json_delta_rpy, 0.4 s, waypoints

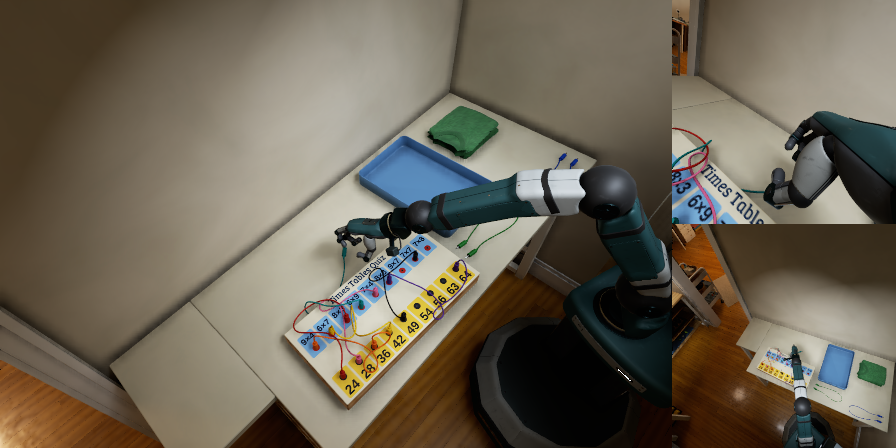R 568 -447 147, 39 -2 -92, 43 -88 20, 20, tips 17 23 106, 17 71 107, 6 44 74. Base. Camera 826 134 1098, -22 -57 -79, -89 46 -8

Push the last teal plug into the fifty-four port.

{"arm": {"position": {"x": -14.1, "y": -74.4, "z": -38.4}, "rotation": {"roll": -6.2, "pitch": 20.1, "yaw": 12.7}, "grip": 0.13, "thumb": {"thumb_x": 0.0, "thumb_y": 3.8, "thumb_z": 0.0}, "index": {"index_x": 0.0, "index_y": -2.9, "index_z": 0.5}, "middle": {"middle_x": 0.0, "middle_y": 0.0, "middle_z": 0.1}}, "base": {"forward": 0.1, "left": 0.0, "turn_left": 0.1}}
